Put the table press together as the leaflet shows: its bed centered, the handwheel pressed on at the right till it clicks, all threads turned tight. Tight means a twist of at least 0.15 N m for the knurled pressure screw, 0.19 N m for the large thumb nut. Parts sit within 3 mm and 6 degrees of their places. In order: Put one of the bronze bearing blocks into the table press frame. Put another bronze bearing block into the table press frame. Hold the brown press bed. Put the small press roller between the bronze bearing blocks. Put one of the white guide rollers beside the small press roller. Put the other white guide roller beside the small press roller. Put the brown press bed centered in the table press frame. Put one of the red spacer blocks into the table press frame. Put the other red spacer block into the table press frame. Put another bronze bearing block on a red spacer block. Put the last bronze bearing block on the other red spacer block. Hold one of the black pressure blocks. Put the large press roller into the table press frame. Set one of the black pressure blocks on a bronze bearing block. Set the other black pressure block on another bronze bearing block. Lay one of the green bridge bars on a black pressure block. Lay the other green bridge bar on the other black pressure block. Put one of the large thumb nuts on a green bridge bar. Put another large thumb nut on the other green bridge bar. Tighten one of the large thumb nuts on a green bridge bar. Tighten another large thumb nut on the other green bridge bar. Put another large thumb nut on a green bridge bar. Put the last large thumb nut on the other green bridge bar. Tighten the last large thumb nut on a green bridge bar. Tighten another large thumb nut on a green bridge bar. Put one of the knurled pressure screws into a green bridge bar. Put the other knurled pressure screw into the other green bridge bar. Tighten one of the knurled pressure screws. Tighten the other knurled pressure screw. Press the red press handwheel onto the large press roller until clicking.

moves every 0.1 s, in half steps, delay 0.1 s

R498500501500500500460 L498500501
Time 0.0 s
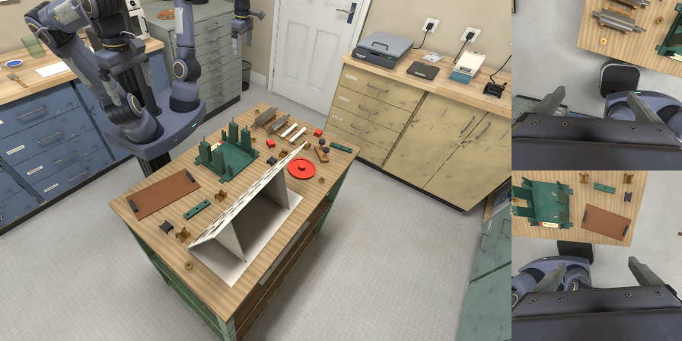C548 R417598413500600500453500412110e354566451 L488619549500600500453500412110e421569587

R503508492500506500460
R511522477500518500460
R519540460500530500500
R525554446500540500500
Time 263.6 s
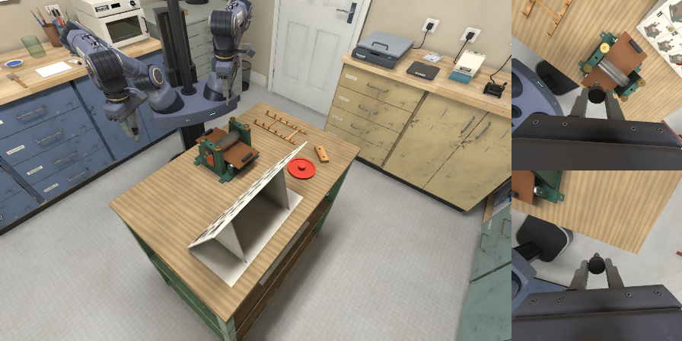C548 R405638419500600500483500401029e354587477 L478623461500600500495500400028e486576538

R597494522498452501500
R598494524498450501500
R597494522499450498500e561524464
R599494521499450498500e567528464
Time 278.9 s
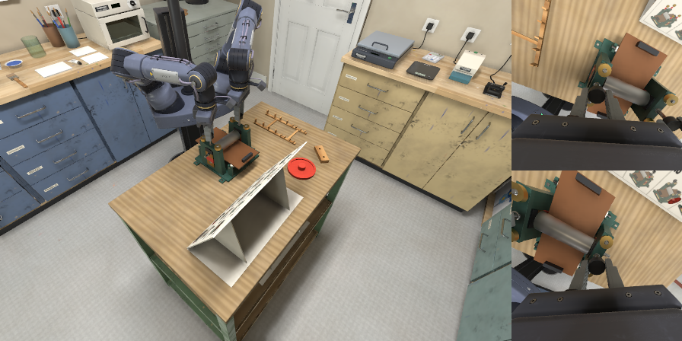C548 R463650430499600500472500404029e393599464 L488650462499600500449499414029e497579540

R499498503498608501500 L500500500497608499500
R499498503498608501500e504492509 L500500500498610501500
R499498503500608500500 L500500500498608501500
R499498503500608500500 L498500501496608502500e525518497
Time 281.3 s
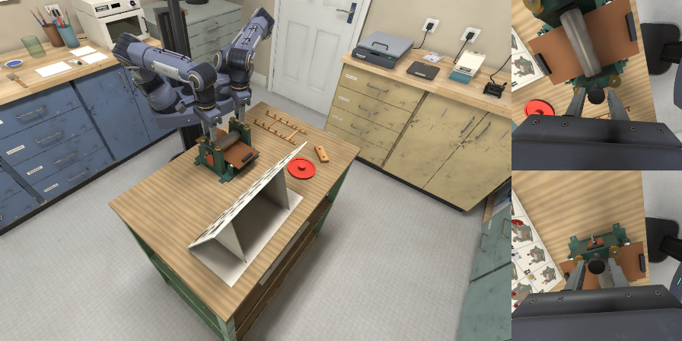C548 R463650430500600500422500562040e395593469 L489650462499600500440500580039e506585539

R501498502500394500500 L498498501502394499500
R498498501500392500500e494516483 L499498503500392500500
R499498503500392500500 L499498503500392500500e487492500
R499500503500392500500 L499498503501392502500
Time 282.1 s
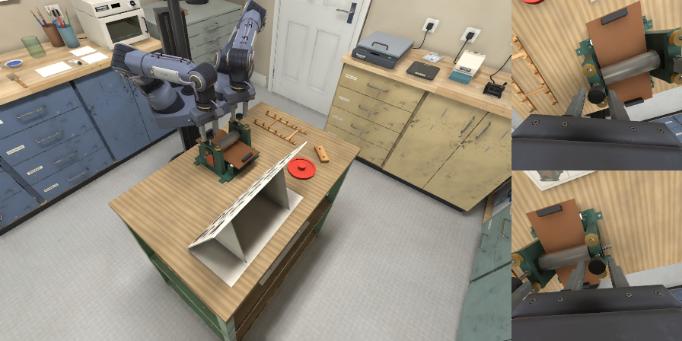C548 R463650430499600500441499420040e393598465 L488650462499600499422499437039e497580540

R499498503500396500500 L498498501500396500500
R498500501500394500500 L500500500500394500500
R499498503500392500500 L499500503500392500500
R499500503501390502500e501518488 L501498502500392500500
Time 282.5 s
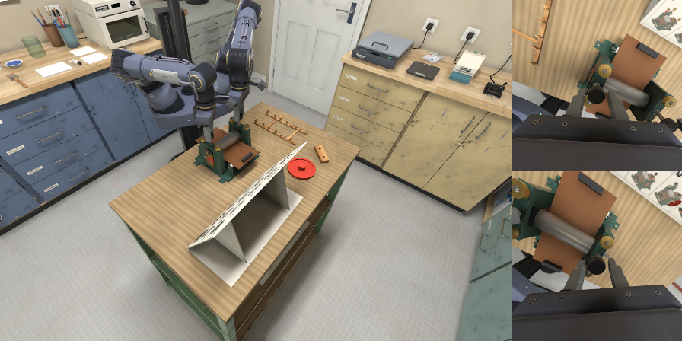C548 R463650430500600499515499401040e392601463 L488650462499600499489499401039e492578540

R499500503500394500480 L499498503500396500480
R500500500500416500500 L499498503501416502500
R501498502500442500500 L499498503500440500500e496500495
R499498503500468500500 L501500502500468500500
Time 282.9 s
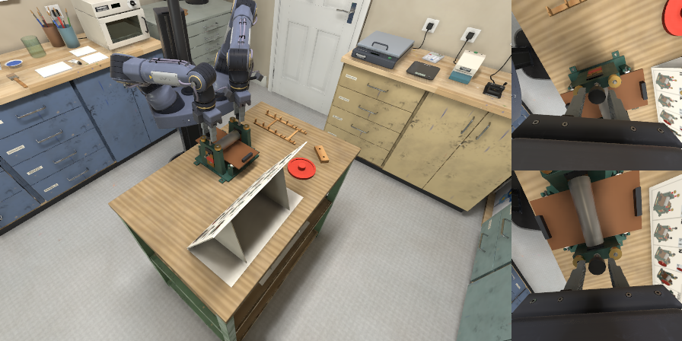C548 R463651430500600500575500434029e392603461 L488650462499600499555500417030e489577540

hold
hold
hold
hold
hold
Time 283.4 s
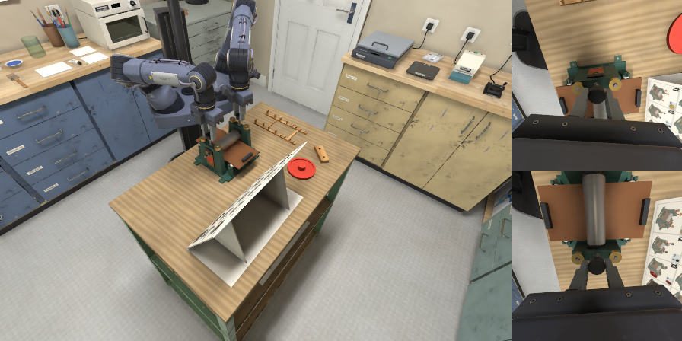C548 R463651430500600499581500441029e392603461 L488650462499600499563500422029e489577540

R499498503500522500500 L499500503500522500500
R499498503500548500500e503500501 L499500503500548500500
R499498503500576500500 L499500503500576500500
R499498503500598500500 L499500503499596498500
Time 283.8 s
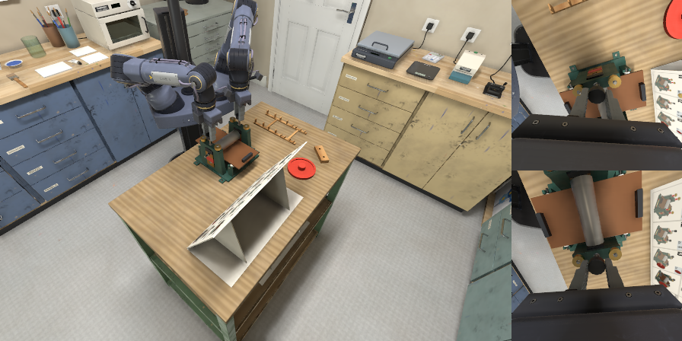C548 R463651430500600500557500418029e392602461 L488650462499600500533500406029e491577540

R499498503498604501500e506492508 L499500503497604499500
R499498503498606501500 L499500503497608499500
R499498503498608501500 L499500503498608501500
R499498503498610501500 L499500503498608501500
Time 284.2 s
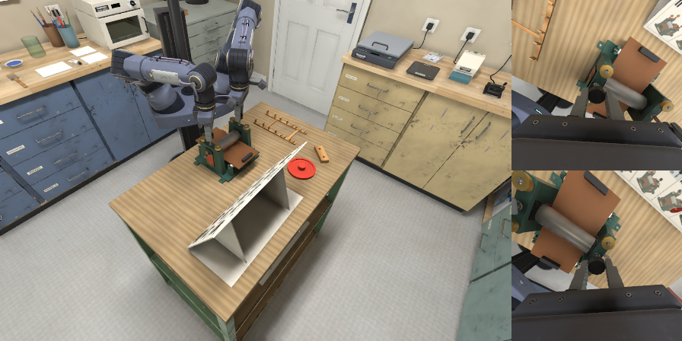C548 R463651430499600500482500402029e393600464 L488650462499600500457500410029e495579539

R499498503498608501500e506492508 L498500501497608499500
R499498503498606501500 L498500501498606501500
R499498503498606501500 L498500501498604501500
R499498503498608501500 L498500501496608502500
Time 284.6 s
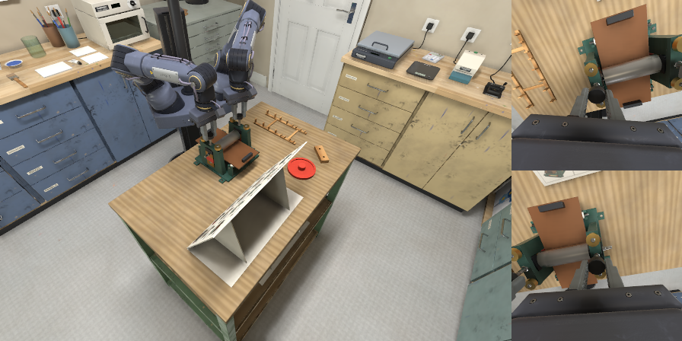C548 R463651430499600500416500445029e394597466 L489650462499600500405500468029e499581539

R499498503498606501500e506492508 L498500501496606502500e528516498
R499498503498608501500 L498500501498610501500
R499498503498606501500 L498500501498608501500
R499498503498606501500 L498500501498606501500
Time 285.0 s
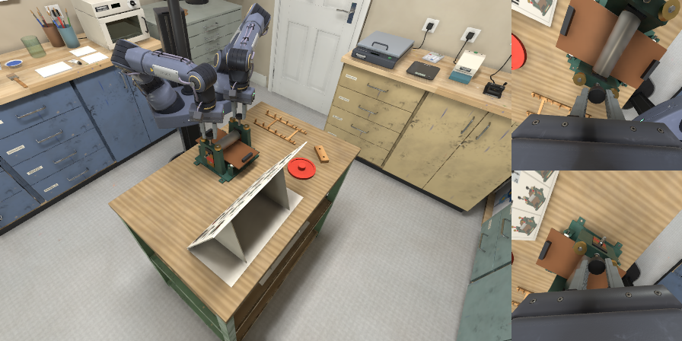C548 R463651430500600500402500522029e394594468 L489650462499600500411499546029e504584539

R499498503500606500500 L498500501498606501500
R499498503500606500500e508494507 L496500502498606501500
R499498503500606500500 L496500502498606501500
R499498503500610500500 L496500502498608501500
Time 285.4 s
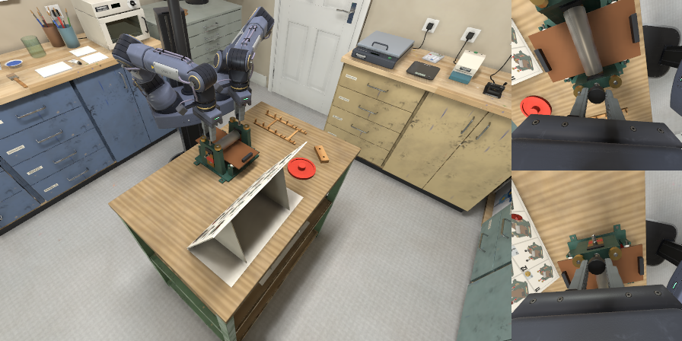C548 R463651430500600500447500585029e396592471 L489650462500600500471500596029e508587538

R499498503498608501500 L496500502498608501500e523524493
R499498503498602501511 L496500502498602501511
R497498504500586500500 L496500502498586501500
R497498504500556500500 L496500502498556501500
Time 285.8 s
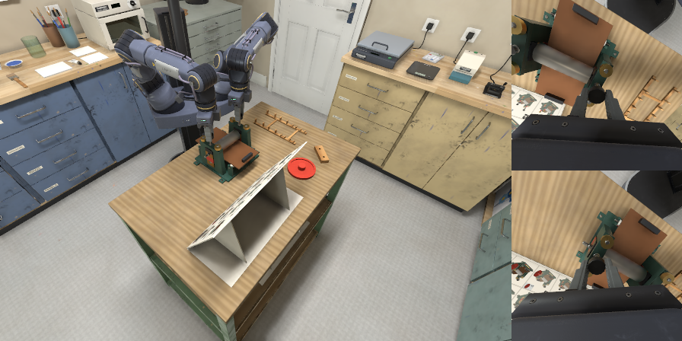C548 R463651430500600500518500598029e398589474 L489651462500600500543500590034e512591537

R497498504500510500500e500504496 L499500503498510501500
R498498501498464501500e495508489 L499498503500466500500
R498500501500428500500 L498498501500428500500
R498500501500404500500 L498498501500404500500
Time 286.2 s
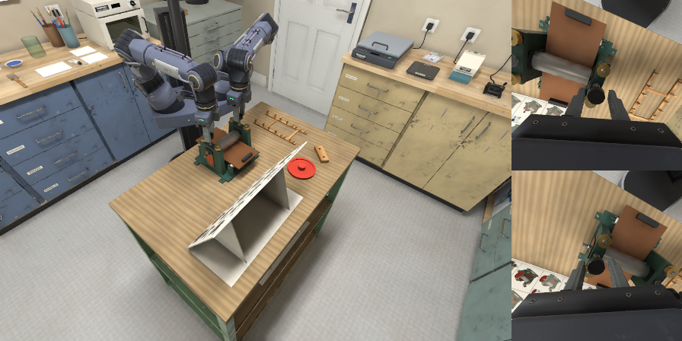C548 R463651430500600500500500600040e397590473 L488651462499600500526500597040e511590537

R498498501500396500500 L499498503501396502500
R499498503500392500500 L499498503501392502500e487490500
R499500503500392500500 L501498502500392500500
R498500501501394502500e496520482 L498498501502394499500
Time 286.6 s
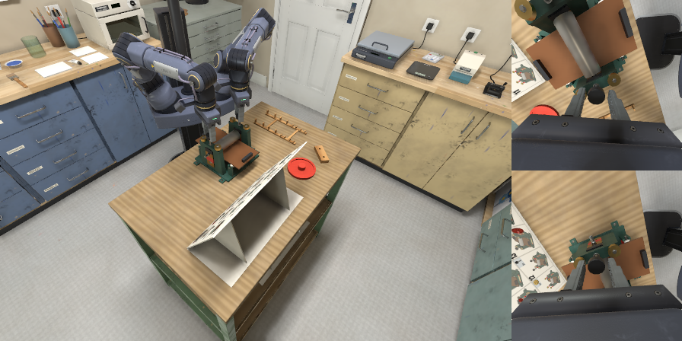C548 R463651430500600500428500570040e395592470 L489651462499600500449500586040e508586538

R498498501500394500500 L498498501502394499500
R498498501500394500500 L498500501500392500500
R499498503500392500500 L499498503500392500500
R499500503501394502500 L500498504501394502500
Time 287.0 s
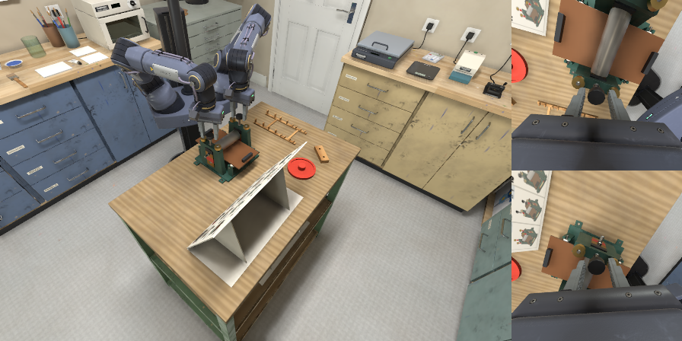C548 R463650430499600500400499497040e394595468 L488651462499600500403499523040e503583539

R499500503501394502500e499520483 L499498503501394502500
R499498503500392500500 L499500503500392500500
R498498501500394500500 L498498501500394500500
R498500501500392500500 L498498501501394502500e485496496
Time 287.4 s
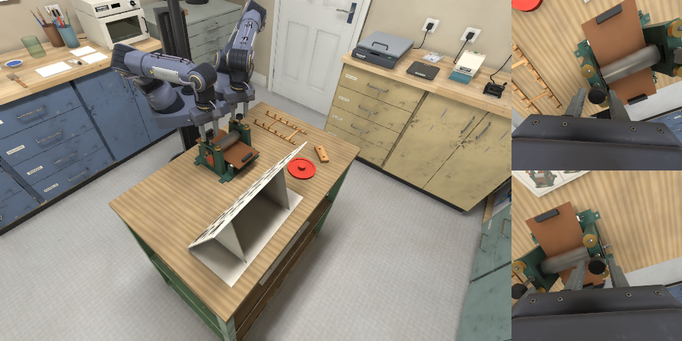C548 R463651430499600500432499427040e393598465 L488651462499600499416499446040e498580540

R501500502500392500500 L501498502503392501500
R499498503500392500500 L501500502502392499500
R499498503500392500500e498518487 L499498503500394500500
R499498503500394500500 L499498503500394500500
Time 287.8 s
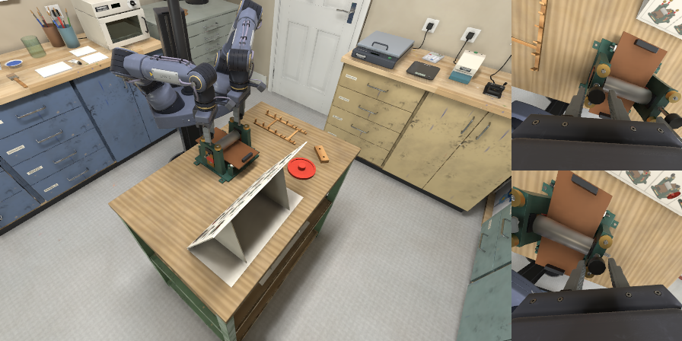C548 R463651430500600499507499400040e392600463 L489651462499600499480499402040e494578540

R498500501500394500500 L498498501500394500500
R498498501498396501480 L498498501500396500480
R499498503498416501500e502514490 L499500503500416500500
R500498504500438500500 L499500503500438500500
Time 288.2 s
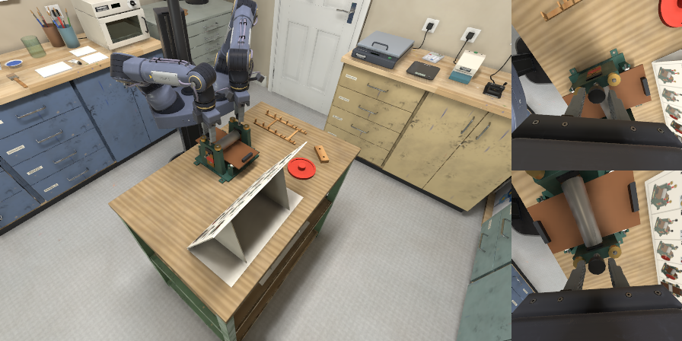C548 R463651430500600499571499430030e391603461 L488651462499600499551500414040e489577540

R499500503500466500500 L499498503500466500500
L499498503
hold
hold
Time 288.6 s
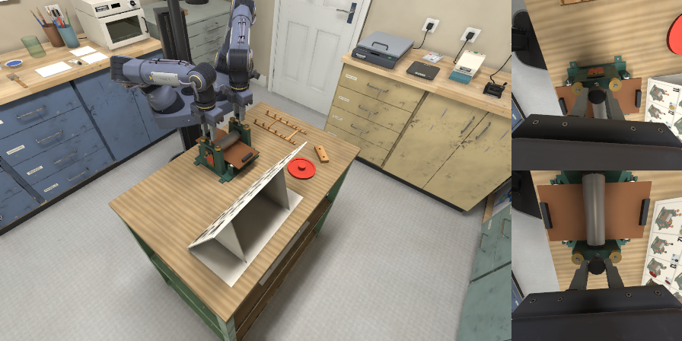C548 R463651430500600499581499441029e391604461 L488651462499600499563500422028e488576540

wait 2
R499500503500522500500 L499498503500520500500
R499500503500546500500 L499498503500544500500
R499500503500570500500 L499498503500570500500e523508498
R499500503500588500500 L499498503500590500500
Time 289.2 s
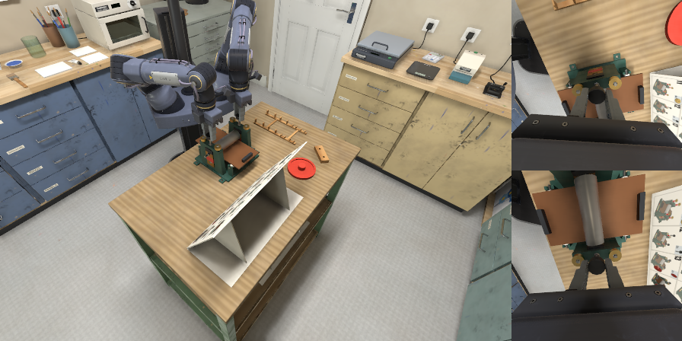C548 R463651430500600499565499424029e392602461 L488651462499600499544500410028e491577539

R499500503500596500500e506496504 L499498503498598501500
R499500503500598500500 L499498503498598501500
R499500503500598500500 L499498503498598501500
R499500503500598500500 L499498503498598501500
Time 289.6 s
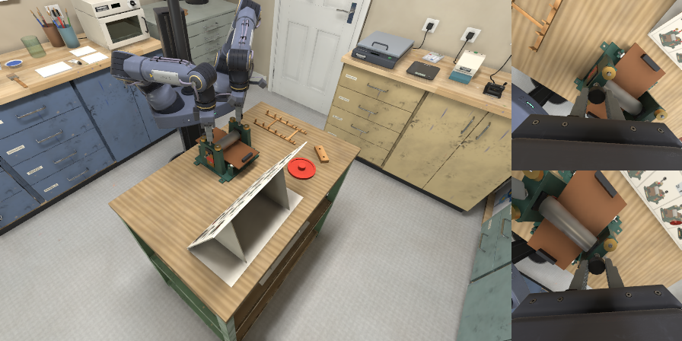C548 R463651430499600499500499400029e392600463 L488651462499600500474500404028e495579539

R499500503500600500500 L498498501498600501500
R499500503499600498500e504494505 L498498501498598501500
R499500503499600498500 L498498501498598501500
R499500503500598500500 L498498501496600502500
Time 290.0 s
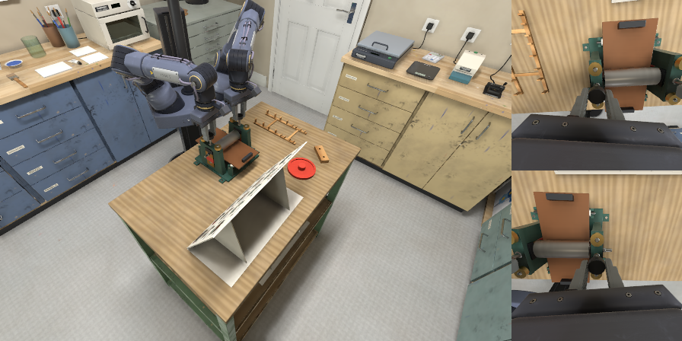C548 R463651430499600500432499427029e393598465 L489651462499600501415500447028e499581539

R499500503500598500500 L498498501496600502500
R499500503500600500500 L498498501498600501500
R499500503498602501500e505494506 L498498501498600501500e524516495
R499500503498596501510 L498498501498596501511
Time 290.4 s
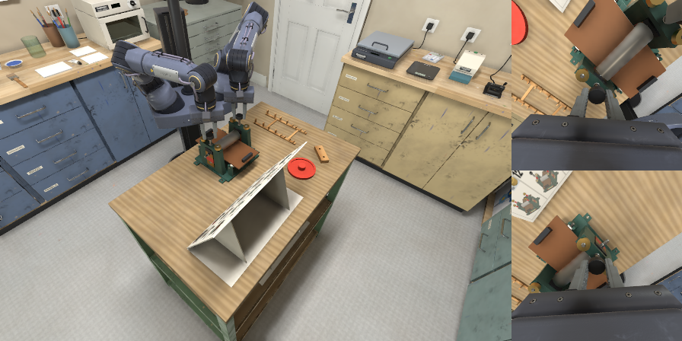C548 R463651430499600500400499492029e394595467 L489651462499600500402499519028e503583539

R499500503500580500500 L498498501498580501500
R499500503500552500500 L498498501498552501500
R499500503500510500500 L498498501498510501500
R499500503500468500500 L499500503501466502500
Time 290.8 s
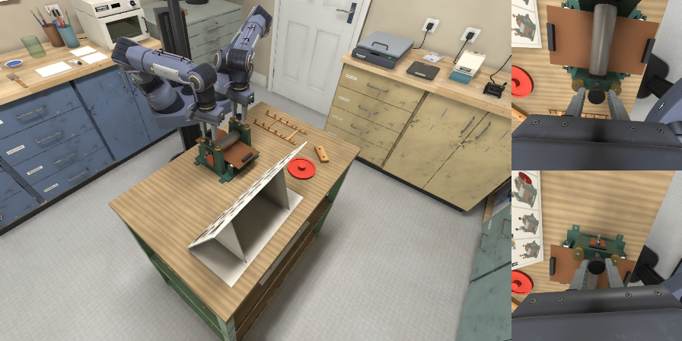C548 R463651430499600500409499541037e395594469 L489651462499600500422500563039e505585539

R498498501500432500500 L497498504501432502500
R498498501500410500500 L499498503500410500500
R498498501500400500500e496516487 L499498503500400500500
R499498503500400500500 L498500501500400500500
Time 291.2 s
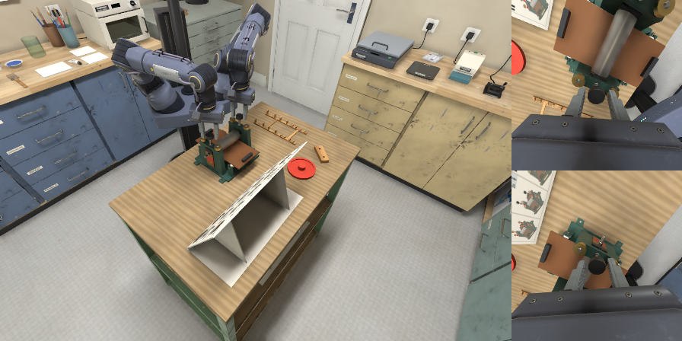C548 R463651430499600500401499489039e394596467 L489651462499600500401499515039e502582539

R499498503500400500500 L498500501502400499500
R498498501500400500500e497516488 L501498502500402500500e488496497
R498500501500402500500 L501498502500402500500
R499500503500402500500 L499498503501402502500
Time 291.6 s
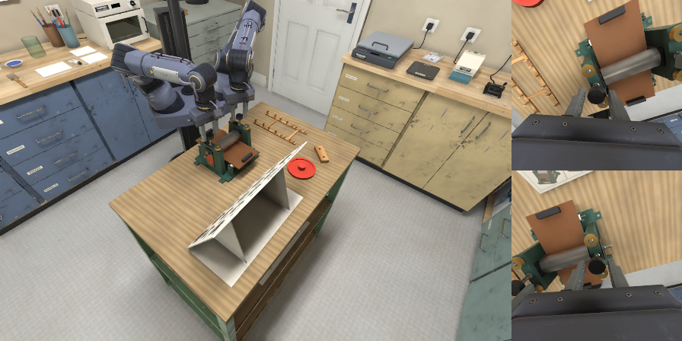C548 R463651430499600500435500424039e393598464 L489651462499600499417499444039e498581539

R499498503500402500500e498514487 L498498501501402502500
R499498503500402500500 L499498503500402500500
R498498501498400501500 L499500503500400500500
R499500503498402501500 L499498503500402500500
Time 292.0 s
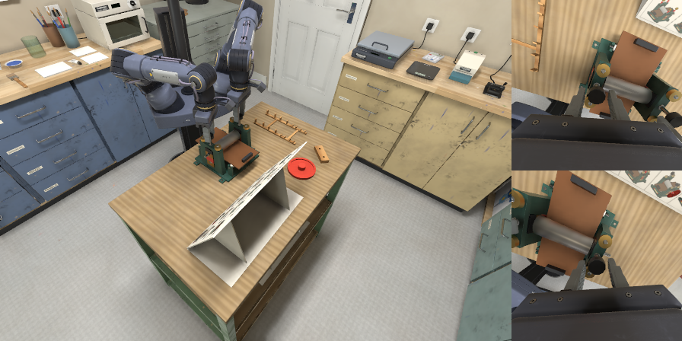C548 R463651430500600500504500400039e392600463 L488651462499600499478499402039e494578540

R499500503500402500500e500520487 L499498503502402499500
R498500501500406500480 L498498501500404500480
R498498501500422500500 L498500501500422500500
R499498503500444500500 L501498502500444500500
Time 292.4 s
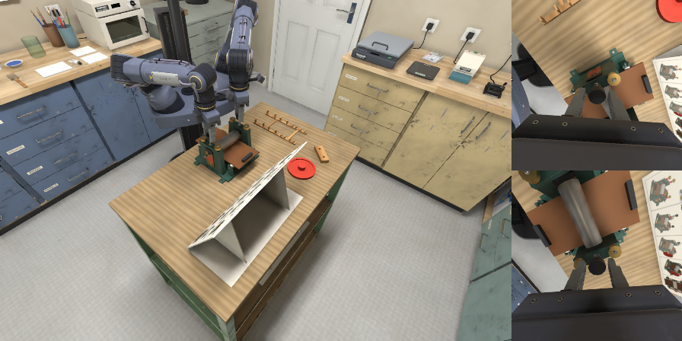C548 R463651430500600499568499426038e391603461 L488651462500600499547500412039e489577540

R502498504500468500500 L501498502500470500500
R500498504 L500498504500490500500
hold
hold
